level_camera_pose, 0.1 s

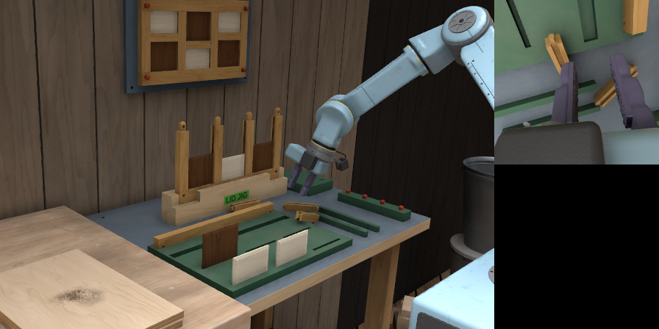R 151 432 1304, -35 94 -1, -70 -26 67, 28. Base. Camera 511, 1 28 96, 100 -5 0
R538608576465594499430474567028 B500500500

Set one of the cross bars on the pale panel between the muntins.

R547614578462592495430475567028
